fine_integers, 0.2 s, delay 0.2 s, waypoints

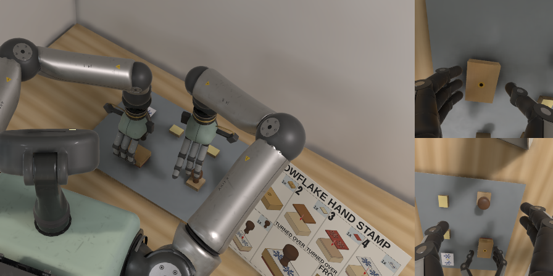R 540 -157 153, -1 0 -100, -100 6 1, 114, tips 0 -67 146, 23 64 147, 0 65 147, -23 103 129. L 565 31 54, 0 0 -100, 98 -19 0, 68, tips 0 44 145, 23 -42 147, 0 -42 147, -23 -41 147. Base. Camera -543 -383 1603, 61 12 -78, 32 -94 10
53960,-15734,15340,21517,-22807,-107,11430,0,-6676,14563,2303,6447,14693,0,6525,14705,-2303,10287,12893,56463,3060,5385,-24252,-19939,4,6756,0,4361,14482,2303,-4186,14664,0,-4164,14669,-2303,-4144,14656,0,0,0

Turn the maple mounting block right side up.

54053,-15716,14495,21527,-22878,-253,8703,0,-5551,14476,2303,4721,14680,0,4757,14695,-2303,10276,12904,62070,5361,6954,-18363,-25185,2293,4551,0,3155,14484,2303,-2988,14666,0,-2967,14671,-2303,-2913,14658,-28,-42,-1
